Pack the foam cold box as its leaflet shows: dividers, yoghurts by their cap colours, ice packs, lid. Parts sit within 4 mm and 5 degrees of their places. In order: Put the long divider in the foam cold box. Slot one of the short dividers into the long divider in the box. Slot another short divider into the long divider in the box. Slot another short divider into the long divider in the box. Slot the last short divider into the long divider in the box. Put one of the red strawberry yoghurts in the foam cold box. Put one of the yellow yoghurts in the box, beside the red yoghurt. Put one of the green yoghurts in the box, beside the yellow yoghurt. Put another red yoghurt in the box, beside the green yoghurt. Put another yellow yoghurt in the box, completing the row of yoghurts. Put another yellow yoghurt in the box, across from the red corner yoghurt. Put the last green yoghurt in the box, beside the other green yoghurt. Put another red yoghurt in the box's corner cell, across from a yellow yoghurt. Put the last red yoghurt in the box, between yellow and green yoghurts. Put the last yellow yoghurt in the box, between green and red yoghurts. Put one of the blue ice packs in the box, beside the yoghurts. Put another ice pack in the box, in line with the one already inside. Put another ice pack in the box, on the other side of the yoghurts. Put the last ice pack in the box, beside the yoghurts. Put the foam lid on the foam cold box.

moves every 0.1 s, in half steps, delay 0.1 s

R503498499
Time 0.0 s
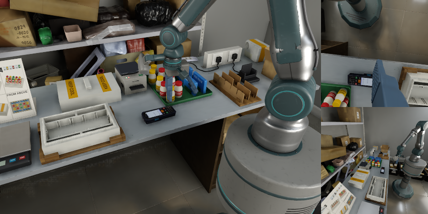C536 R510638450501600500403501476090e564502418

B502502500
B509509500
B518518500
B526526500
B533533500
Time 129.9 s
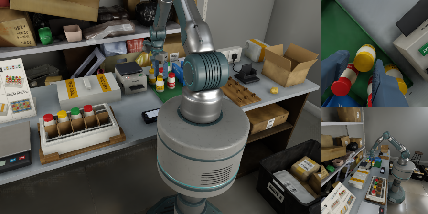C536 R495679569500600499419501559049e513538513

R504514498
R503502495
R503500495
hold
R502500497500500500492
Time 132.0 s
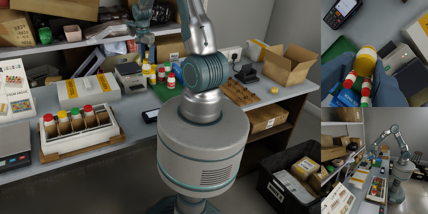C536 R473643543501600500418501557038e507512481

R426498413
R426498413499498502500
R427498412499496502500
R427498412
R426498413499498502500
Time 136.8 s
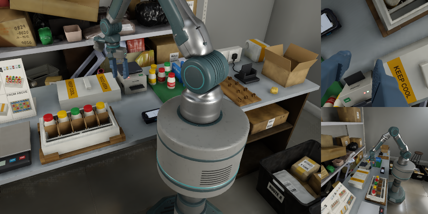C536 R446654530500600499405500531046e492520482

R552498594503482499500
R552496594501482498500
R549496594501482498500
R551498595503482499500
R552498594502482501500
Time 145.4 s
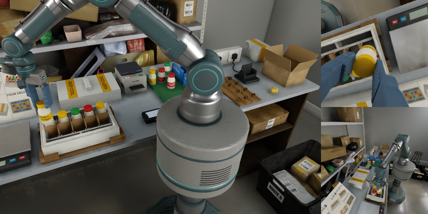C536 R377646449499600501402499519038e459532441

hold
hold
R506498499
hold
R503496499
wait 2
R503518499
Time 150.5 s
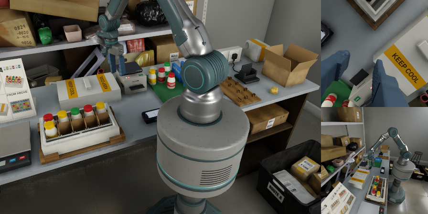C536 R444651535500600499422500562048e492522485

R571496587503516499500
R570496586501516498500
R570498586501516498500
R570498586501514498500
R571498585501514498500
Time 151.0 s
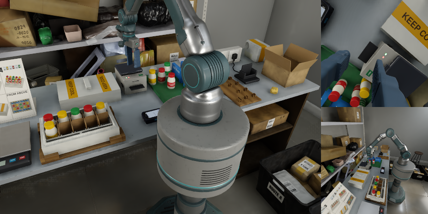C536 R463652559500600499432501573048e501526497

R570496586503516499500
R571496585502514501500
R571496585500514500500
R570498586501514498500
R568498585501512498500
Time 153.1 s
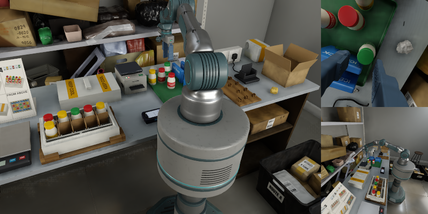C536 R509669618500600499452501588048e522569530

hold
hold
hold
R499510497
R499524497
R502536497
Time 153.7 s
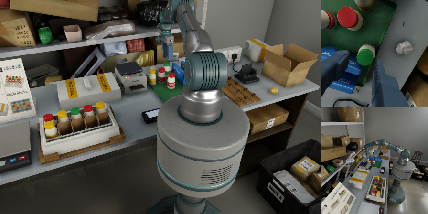C536 R509671618500600499452501588048e522571531

R501540498
R499538497
R499528497500500500485
R502514494
R503502492
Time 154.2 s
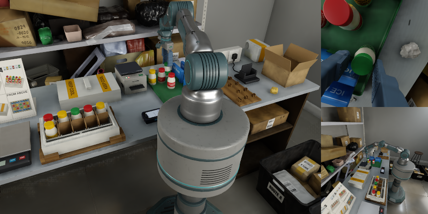C536 R509681618500600499452501588045e522576532

R503496492
hold
R499496497500500500492
hold
hold
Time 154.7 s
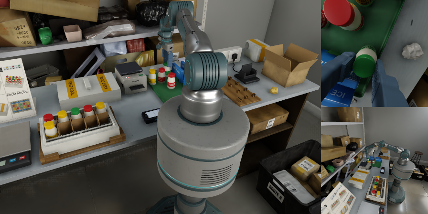C536 R509681617500600499452501588038e522575532

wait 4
R501494498
hold
hold
hold
R501474496
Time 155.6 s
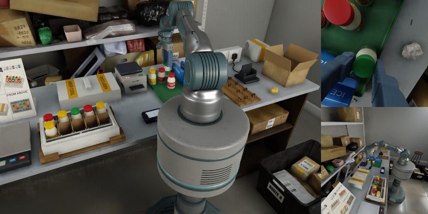C536 R509681617500600499452501588038e522575532

R499448494
R499418494
R497400491500498500500
R491390482500494500500
R481394468500492500500
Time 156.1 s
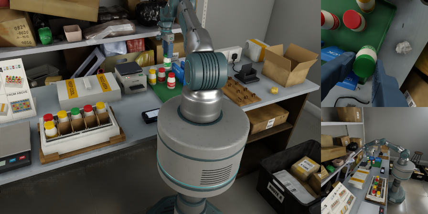C536 R508660616500600500451500587038e522560527

R467410449500490500500
R457426432498488499500
R447452418497486501500
R440472411497486501500
R438488407498486499500
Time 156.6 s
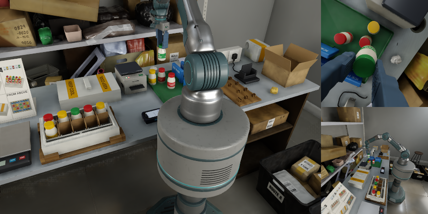C536 R496644598500600500441500581038e517538514

R439494405498486499500
R439498405499486502500
R439498405499484502500
R439496405497484501500
R439496405497484501500
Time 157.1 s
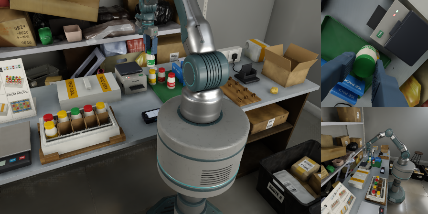C536 R479643573500600500430500571038e510525499

R441496406499484502500
R439496408500484500500
R439496408498484499500
R441498406497484501500
R441498406499484502500
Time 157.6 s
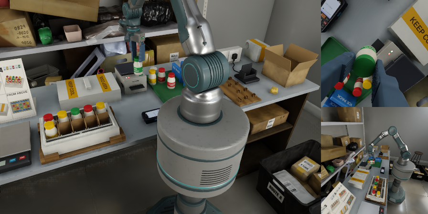C536 R462643548501600500420500560038e502517486

R441496406499484502500
R439496408499484502500
R439496408499484502500
R441496406499484502500
R442498405497484501500
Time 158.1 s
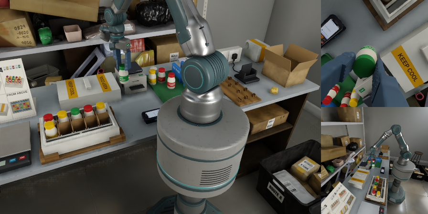C536 R445643523500600501412500547038e496513474

R441496406497484501500
R439496408499484502500
R439496408499484502500
R441496406499486502500
R441496406499486502500
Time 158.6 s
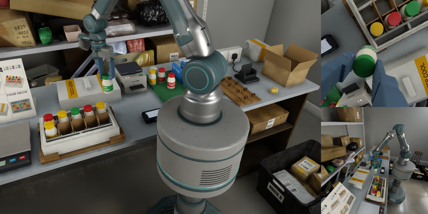C536 R429643498500600500406500534038e489513462

R439496408499486502500
R439498408500488500500
R439498408500488500500
R439500408497488501500
R441502409497490501500
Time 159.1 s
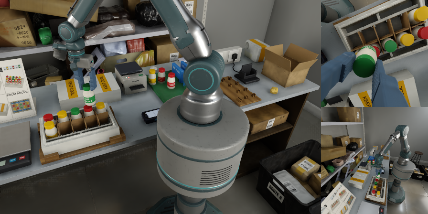C536 R412644473500600501403500522038e480515451

R449508422499494502500
R463512441
R481508468
hold
hold
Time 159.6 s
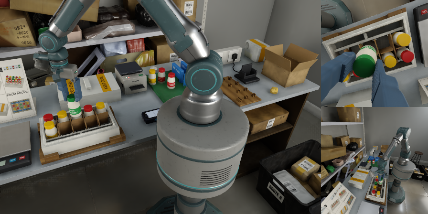C536 R403646460500600500402500520038e474518446

hold
hold
hold
R503498499
R504498501
hold
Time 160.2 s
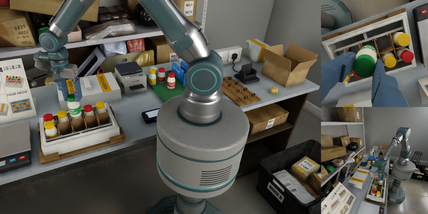C536 R403647461500600500402500520038e474518446

hold
hold
R501518498
R502540497
R504548498
R503540499
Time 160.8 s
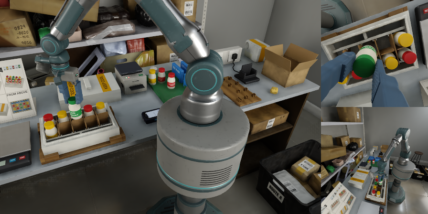C536 R403654461500600500402500520038e470522447

R503536499
R503538499
R501542498
R501548498
R501546498
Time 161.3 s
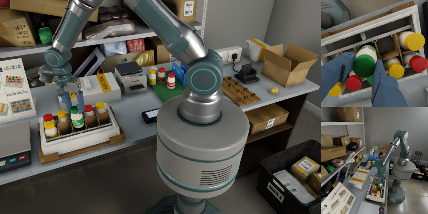C536 R403665461500600500402500520038e464528448

R504538498
R504528498
R503518499500500500510
R500508500500500500508
hold
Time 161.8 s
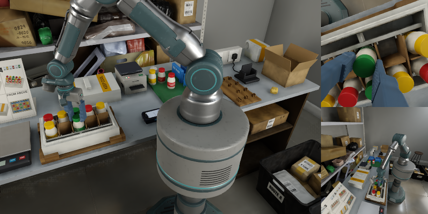C536 R403674461500600500402500520044e460533449

hold
hold
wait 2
R501470498
R503440499
R513414506
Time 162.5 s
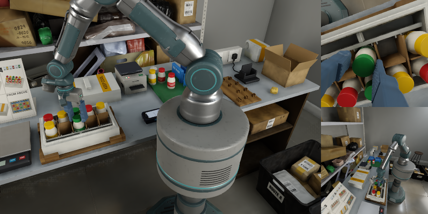C536 R403670461500600500402500520046e463529449

R524408519
R544430545
R565460568
R574482580
R578490580
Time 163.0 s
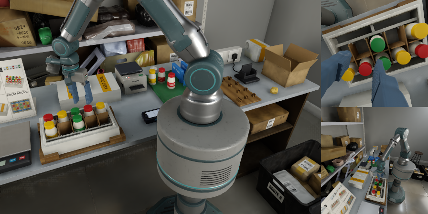C536 R414653472499600500402499520046e477517454

R580496578
R578498580
R579498583
R579498583501500498503
R580498581
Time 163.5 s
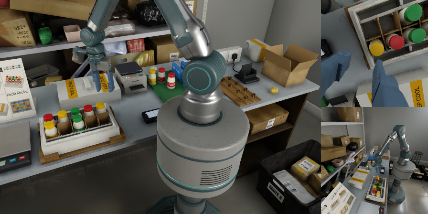C536 R434652494499600499402499520046e488514464

R578500580
R577498582
R579498583
R580498581
R580500581
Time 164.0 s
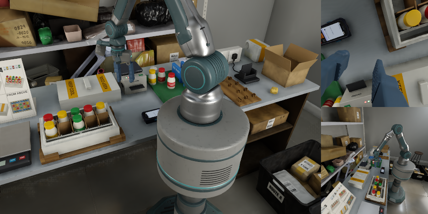C536 R455652516499600499402499520049e498513475

R578498580
R577498582
R579498583
R580498581
R580498581
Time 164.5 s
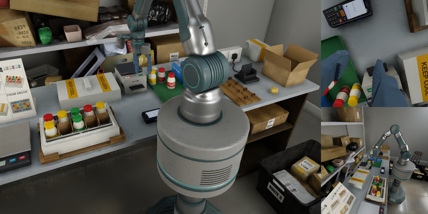C536 R476652538499600499402499520049e508515486

R579500583502500497500
R579500583
R577502582
R578508580
R575518578
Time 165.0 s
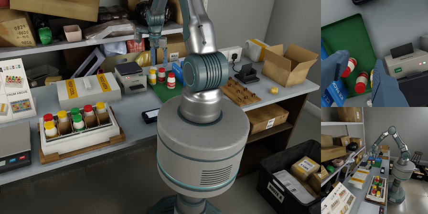C536 R496653560500600499402500520049e518521498

R569538573
R560554565501500498500
R540562541
R521558519
R507536505
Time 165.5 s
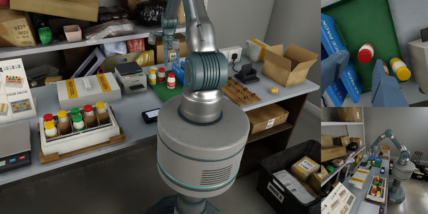C536 R512667576500600498402500520049e523533512

R500510500
hold
hold
hold
hold
R498498499
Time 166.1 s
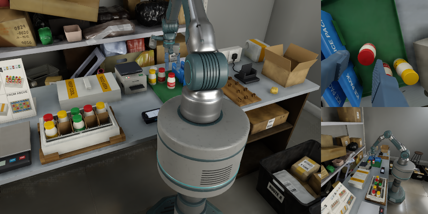C536 R512669577500600499402500520049e523534512

hold
hold
R499498497
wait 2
R499510497
R499526497
R498538499
R500540500
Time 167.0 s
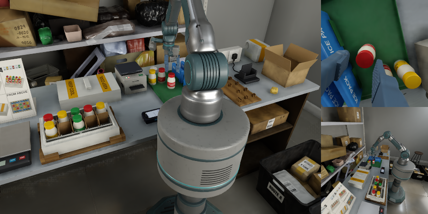C536 R511674577500600499402500520049e522537515

R501536498
R501526498500500500484
R502514497
R505502496
hold
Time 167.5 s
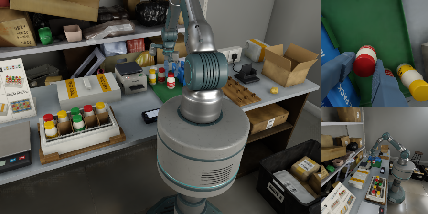C536 R512681576500600499402501520038e522541517

hold
R501498498500500500492
hold
hold
hold
R499476497
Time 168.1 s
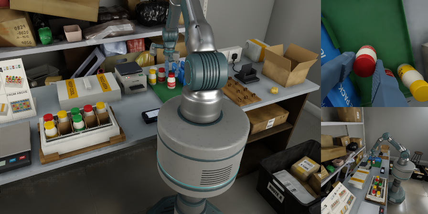C536 R512681576500600499402500520038e522541517

R499448497
R499416497
R497396493
R488388482
R476394467
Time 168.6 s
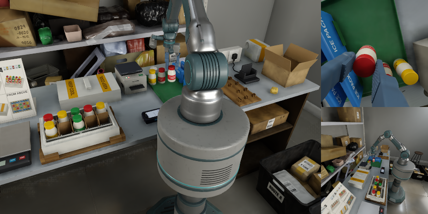C536 R512662576500600499402500520038e523528507

R460412449
R447432432
R437456418
R432476412
R430490411499500502500
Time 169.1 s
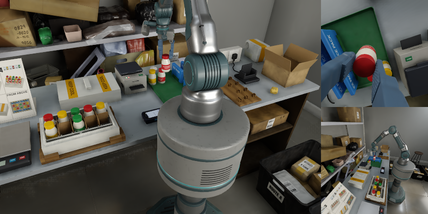C536 R499644559501600500402501520038e518514490

R430496411
R429498408
R429498408
R429498408
R429498408
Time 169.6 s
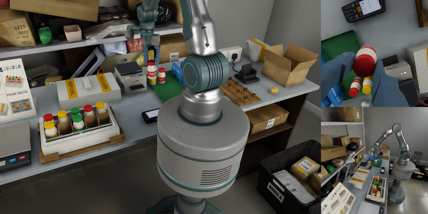C536 R480643535500600500402500520038e511509477

R429500408
R431498409
R431498409
R431498409
R429498408
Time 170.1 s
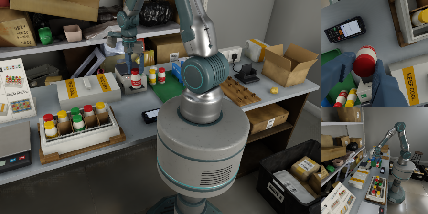C536 R461644511501600500402501520038e504507466

R429498408
R431498409498500503500
R431498409
R431500409
R432502412
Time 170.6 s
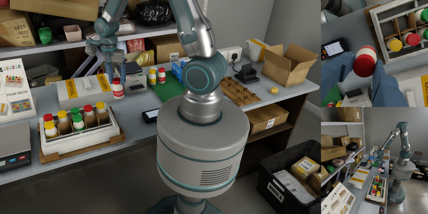C536 R442644487500600500402500520038e495507456

R441508423
R454514440
R476510467
R493502488
hold
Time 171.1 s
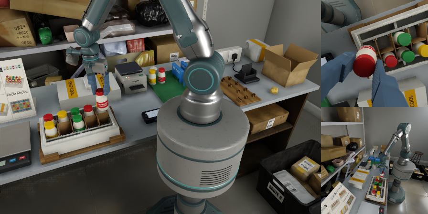C536 R430646472500600499402500520038e489509451

hold
hold
hold
hold
R503496499
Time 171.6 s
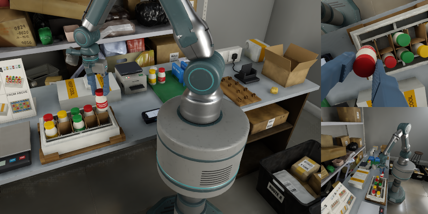C536 R430646473500600499402500520038e489509451

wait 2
R503518499502500501500
R503540499502500504500
R503546499
R504540498
R504538498
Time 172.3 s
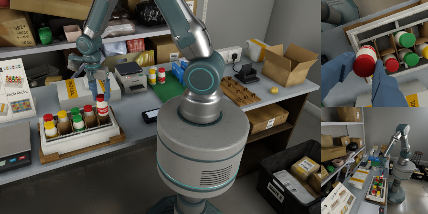C536 R430656473498600500402498520038e483513453

R502538497
R501542498
R500546500
R503546499
R503538499
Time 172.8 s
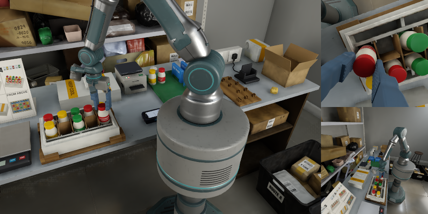C536 R430670473498600500402498520038e475520456

R503528499
R501518498500500500510
R501508498500500500507
R501500498
hold
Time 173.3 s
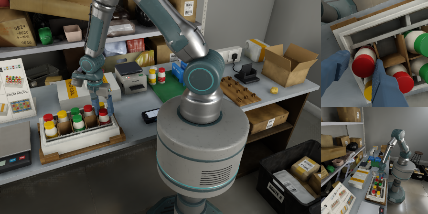C536 R430674473498600500402498520045e471523458

hold
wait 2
R503472499
R503442499
R508416506
R514410519
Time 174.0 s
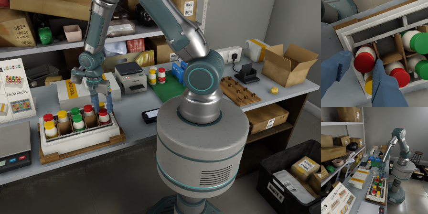C536 R430666473498600500402498520045e478517456

R528430548500502500500
R543458575500506500500
R553480592500508500500
R555490593501508498500
R555494593501508498500
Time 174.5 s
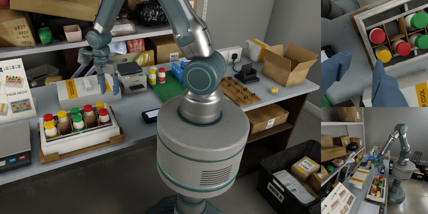C536 R439653490497600500403497524045e491511462

R555498593501508498503
R555498593501510498500
R554498595501510498500
R554498595501510498500
R557500594501510498500
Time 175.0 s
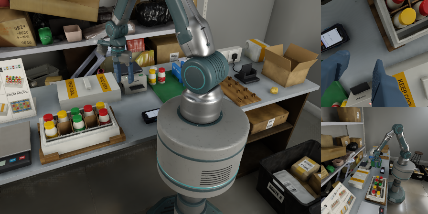C536 R453652516498600499405498532048e498513475

R557500594501510498500
R555498593502510497500
R555498593502510497500
R554498595501510498500
R555500593501510498500
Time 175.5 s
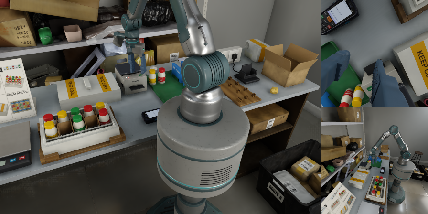C536 R468652541499600499409500540048e504518488

R555498593501510498500
R555498593503510499500
R555498593503508499500
R553500592501508498500
R553502592501508498500
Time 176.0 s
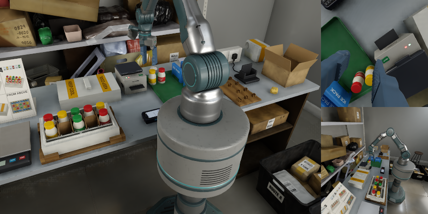C536 R482652566499600499412500548048e510526501

R553510592503506499500
R551520588503504499500
R547540580
R539556570
R526562544
